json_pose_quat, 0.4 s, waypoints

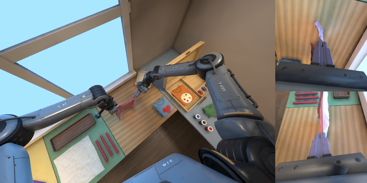R 468 -123 238, -23 73 -64, 93 36 8, 2. L 422 77 275, 0 0 -100, 97 23 0, 2. Base. Head -25 67. Camera 213 -24 965, 36 -17 -92, -42 -91 0
{"right": {"position": [0.468, -0.123, 0.238], "rotation": [0.328, -0.499, -0.756, -0.268], "gripper": 0.002}, "left": {"position": [0.422, 0.077, 0.275], "rotation": [0.000, 0.621, 0.783, 0.000], "gripper": 0.002}, "base": [0.000, 0.000, 0.000], "head": [-0.429, 1.162]}

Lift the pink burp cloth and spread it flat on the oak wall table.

{"right": {"position": [0.465, -0.110, 0.233], "rotation": [0.326, -0.500, -0.757, -0.267], "gripper": 0.000}, "left": {"position": [0.418, 0.092, 0.269], "gripper": 0.000}}
